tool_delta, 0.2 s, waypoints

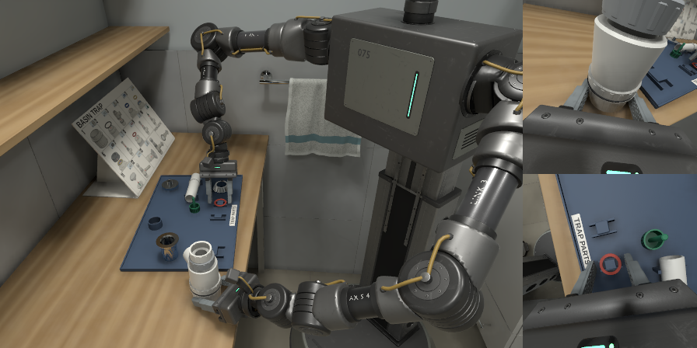R -141 697 942, 0 94 -34, -100 0 1, 51. L -138 711 598, -79 36 49, 53 -1 85, 65. Base. Camera 729, -1 54 84, 100 2 0

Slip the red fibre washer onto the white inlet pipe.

R500500503499499502484 L500500500501500500490
